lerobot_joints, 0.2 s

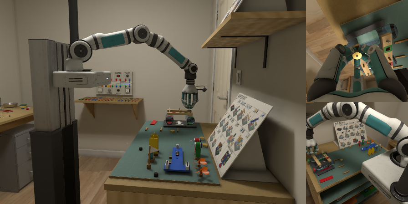R joints -29 66 58 0 56 -168, 667 346 991, 0 0 -100, -96 -29 0, 19, tips 0 -16 146, 16 -5 147, 11 15 146, -11 15 146, -17 -6 146. Torso joints 861. Base. Camera 600 -1149 1245, -12 98 -15, 99 12 1
{"j1.pos": -29.5, "j2.pos": 65.5, "j3.pos": 58.5, "j4.pos": 0.3, "j5.pos": 55.7, "j6.pos": -167.7, "grip.pos": 12, "thumb_x.pos": 0.0, "thumb_y.pos": -16.5, "thumb_z.pos": 146.2, "index_x.pos": 16.4, "index_y.pos": -4.7, "index_z.pos": 146.5, "middle_x.pos": 10.7, "middle_y.pos": 14.6, "middle_z.pos": 146.2, "ring_x.pos": -10.6, "ring_y.pos": 15.3, "ring_z.pos": 146.4, "little_x.pos": -16.8, "little_y.pos": -5.5, "little_z.pos": 145.7, "t1.pos": 860.7, "forward.pos": 0.0, "left.pos": 0.0, "turn_left.pos": 0.0}

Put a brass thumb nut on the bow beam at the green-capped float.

{"j1.pos": -29.5, "j2.pos": 65.7, "j3.pos": 58.4, "j4.pos": 0.3, "j5.pos": 55.6, "j6.pos": -167.7, "grip.pos": 3, "thumb_x.pos": 0.0, "thumb_y.pos": -5.6, "thumb_z.pos": 140.9, "index_x.pos": 1.9, "index_y.pos": 1.7, "index_z.pos": 137.5, "middle_x.pos": 3.1, "middle_y.pos": 0.9, "middle_z.pos": 138.2, "ring_x.pos": -1.6, "ring_y.pos": 1.9, "ring_z.pos": 138.2, "little_x.pos": -4.0, "little_y.pos": 0.1, "little_z.pos": 138.9, "t1.pos": 860.7, "forward.pos": -0.1, "left.pos": -0.1, "turn_left.pos": 0.0}
